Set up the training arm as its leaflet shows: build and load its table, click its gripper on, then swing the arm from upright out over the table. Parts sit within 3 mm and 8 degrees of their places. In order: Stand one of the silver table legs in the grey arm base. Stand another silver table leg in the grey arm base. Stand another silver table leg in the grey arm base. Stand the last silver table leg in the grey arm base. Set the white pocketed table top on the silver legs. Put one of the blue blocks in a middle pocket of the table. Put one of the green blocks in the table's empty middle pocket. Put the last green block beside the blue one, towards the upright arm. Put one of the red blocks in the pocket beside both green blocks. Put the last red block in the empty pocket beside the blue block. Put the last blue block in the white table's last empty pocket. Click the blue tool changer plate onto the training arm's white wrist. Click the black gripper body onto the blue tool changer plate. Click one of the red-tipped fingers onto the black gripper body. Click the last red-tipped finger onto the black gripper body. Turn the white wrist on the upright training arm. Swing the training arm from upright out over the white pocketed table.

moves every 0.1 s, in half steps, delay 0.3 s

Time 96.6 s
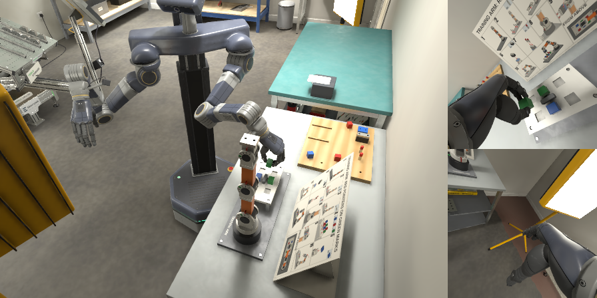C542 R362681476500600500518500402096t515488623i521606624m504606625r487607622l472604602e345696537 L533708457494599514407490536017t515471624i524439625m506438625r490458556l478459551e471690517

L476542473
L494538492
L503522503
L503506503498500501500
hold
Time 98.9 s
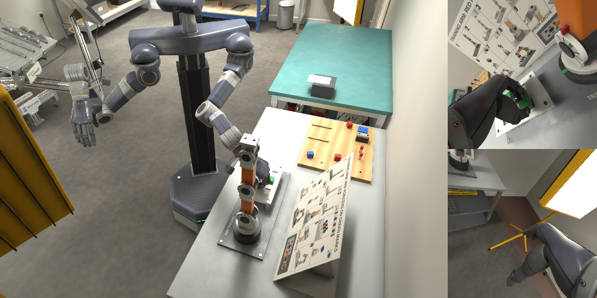C542 R362680476500600500518500402096t515488623i521606624m504606625r487607622l472604602e345696537 L519720440494598517407488535017t515471624i524439625m506438625r490458556l478459551e474687513

L497506513478500492500e478534539
L499506514481500492500
L500506510489500496500
hold
hold
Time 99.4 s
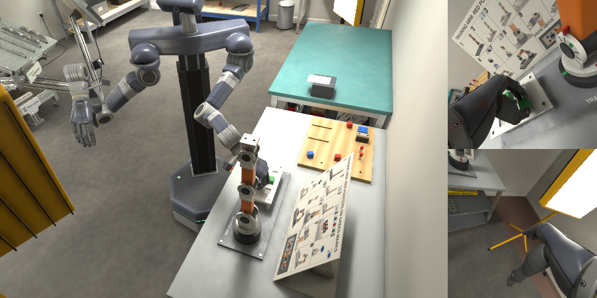C542 R362681476500600500518500402096t515488623i521606624m504606625r487607622l472604602e345696537 L519721441499600505407497536017t515472624i524439625m506439624r490458556l478459551e470692519

L501492504
L501484504
L503484503495500509500
L505490503491498518500
L507494505489498522500
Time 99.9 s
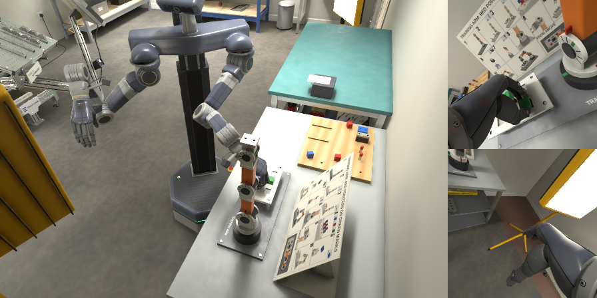C542 R362681476500600500518500402096t515488623i521606624m504606625r487607622l472604602e345696537 L519721442501600501407500536017t515472624i524439625m506439625r490458556l478459551e469694522

L507494505488498520500
L505496503493500514500
hold
hold
hold
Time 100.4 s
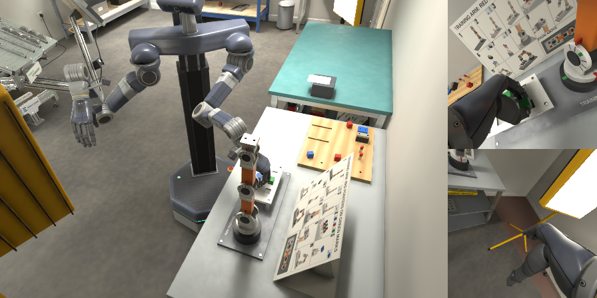C542 R362680476500600500518500402096t515488623i521606624m504606625r487607622l472604602e345696537 L519719442486599493407490535017t515472624i524439625m506439625r490458556l478459551e469693521

Lt500488497i499505499m500504499r500499500l500499500
hold
hold
L500502500500498500500
L500506500500498503500
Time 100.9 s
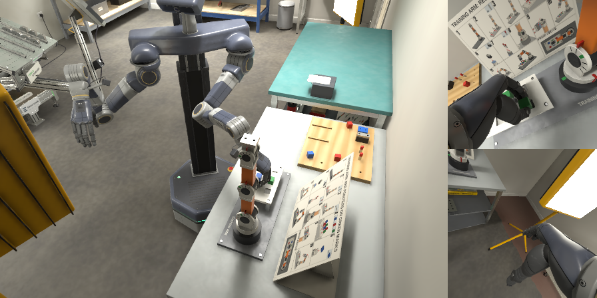C542 R362681476500600500518500402096t515488623i521606624m504606625r487607622l472604602e345696537 L519718442484598492407488536018t515471624i524439626m506438625r490457556l478458551e469693521

L500508500
L501508502
L503504497
L505502493
L505502496
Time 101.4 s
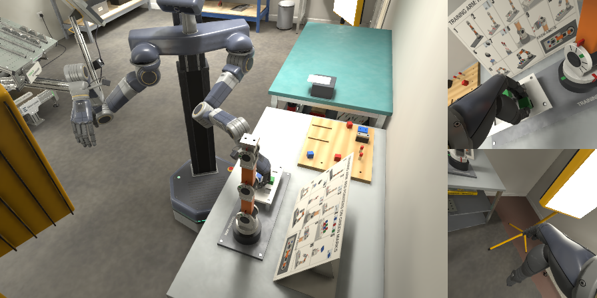C542 R362681476500600500518500402096t515488623i521606624m504606625r487607622l472604602e345696537 L519720441483598492407487535018t515471624i524439626m506438626r490457556l478458551e469693521

L503504500497500500500
L499506506489500496500
L498506510481500492500
L497504513480500491500e486532543
L499504511481500492500
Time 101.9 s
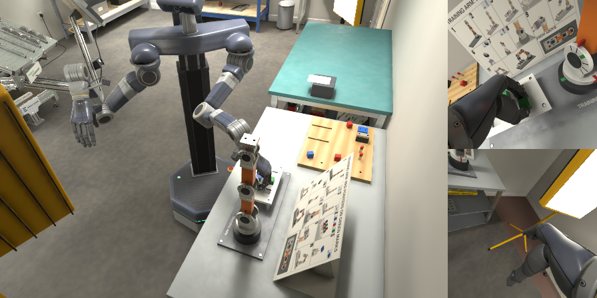C542 R362681476500600500518500402096t515488623i521606624m504606625r487607622l472604602e345696537 L520721440484598489407489535018t515471624i524439626m506438625r490457556l478458551e469695522

L499502506489500496500
L501502504
hold
hold
L501500502t501494499i500503499m500503499
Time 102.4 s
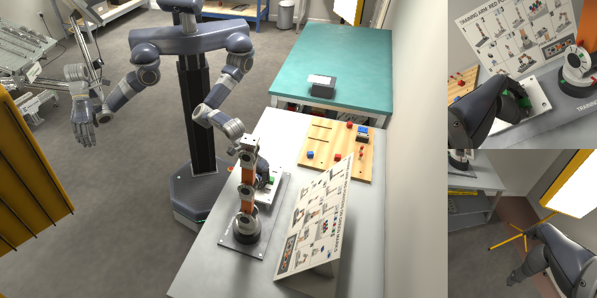C542 R362681476500600500518500402096t515488623i521606624m504606625r487607622l472604602e346696537 L519722441490597476407499536017t515471624i524439626m506438625r490457556l478458551e467701530

Lt499500500i500501500m500501500
L501498502t500501500i500498500m500498500
Lt500502500i500497500m500497500
Lt500503500i500496500m500495500
Lt500507500i500490500m500491500r500501502l500501501
Lt500505500i500492500m500493500r500502504l500500503
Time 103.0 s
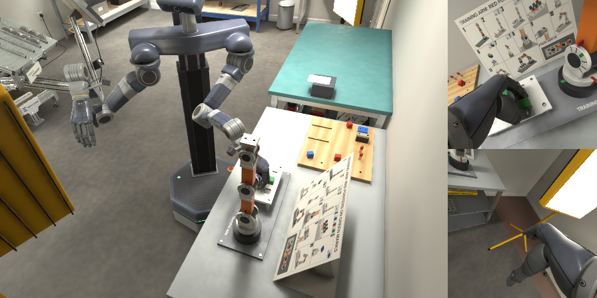C542 R362681476500600500518500402096t515488623i521606624m504606625r487607622l472604602e346696537 L519722441490597477407499536021t515473624i524438626m507437625r490457556l478458551e467700529

L501496504t500501500i500496500m500497500r500501503l501502505
L503482503t501505500i500494500m500494500r500501507l500501503
L503464503l501502504
L513444513500498500500l501501504
L529434526502498499500t500502500r500500502l501501503
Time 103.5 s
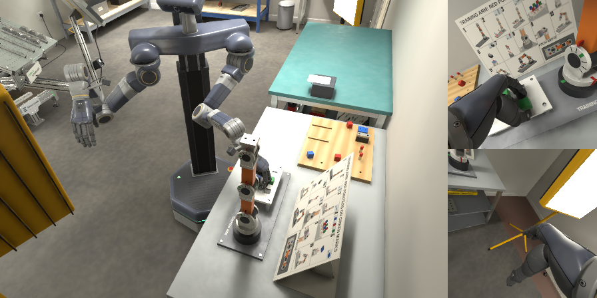C542 R362681476500600500518500402096t515488623i521606624m504606625r487607622l472604602e346696537 L519721442490597477407499536035t515478624i524428626m507428625r490459561l478460555e467700529

L555448545502496499500l500500502
L575470563504494499500e507494486
L583488569504494499500e511502488
L584498571504494499500e520508489
L584504571506494498500e525512490
